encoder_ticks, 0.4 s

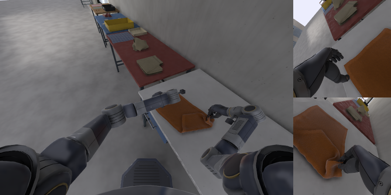R joints 52 26 -2 78 37 -94 -71, 434 -453 853, 0 0 -100, 88 47 0, 0, tips 14 38 125, 22 53 127, 1 51 126, -13 48 122, -27 49 109. L joints -18 57 -65 56 13 -91 92, 534 -100 882, 0 0 -100, -91 -42 0, 61, tips 14 -8 125, 21 -85 125, 4 -85 125, -12 -85 122, -28 -87 110. Torso joints 627. Base. Head 0 52. Camera 109 -2 1482, 62 0 -78, 0 -100 0
2634,2349,2020,2931,2468,984,1236,0,14,38,125,22,53,127,1,51,126,-13,48,122,-27,49,109,1839,2698,1313,2689,2191,1010,3091,61,14,-8,125,21,-85,125,4,-85,125,-12,-85,122,-28,-87,110,627,0,0,2048,2048,2635

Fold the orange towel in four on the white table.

2634,2349,2020,2931,2468,984,1237,64,15,4,124,20,86,124,4,85,125,-13,84,122,-28,86,110,1840,2698,1312,2690,2191,1010,3091,61,14,-8,125,21,-85,125,4,-85,125,-12,-85,122,-29,-87,109,627,0,0,2048,2047,2635
